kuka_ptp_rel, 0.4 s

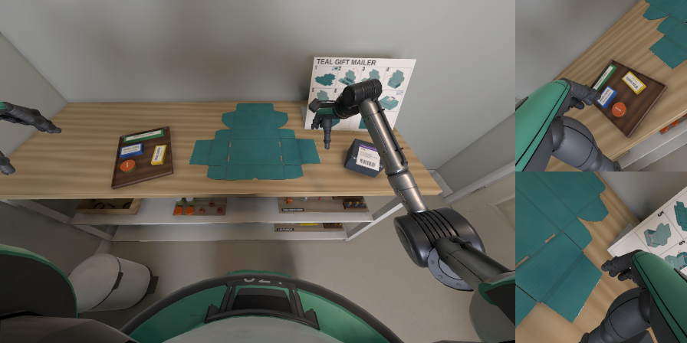R joints 39 22 -21 90 25 -85 8, 583 -201 142, -9 -7 -99, 98 19 -10, 96, tips 15 -12 123, 21 106 124, 4 106 125, -13 107 122, -28 104 102. L joints -4 47 53 121 64 -104 -5, 339 493 302, 0 0 -100, -100 0 0, 96, tips 15 12 123, 21 -106 124, 4 -106 125, -13 -107 122, -28 -104 102. Torso joints 314. Base. Head 2 50. Camera 101 3 561, 60 3 -80, 4 -100 0

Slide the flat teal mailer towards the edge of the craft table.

R: PTP_REL {A1 11.00, A2 -7.83, A3 -2.95, A4 -30.06, A5 -0.98, A6 15.82, A7 -7.22}
L: PTP_REL {A1 2.84, A2 6.08, A3 -21.98, A4 -2.80, A5 -5.23, A6 14.24, A7 10.01}
SET_torso({t1 -1.4})
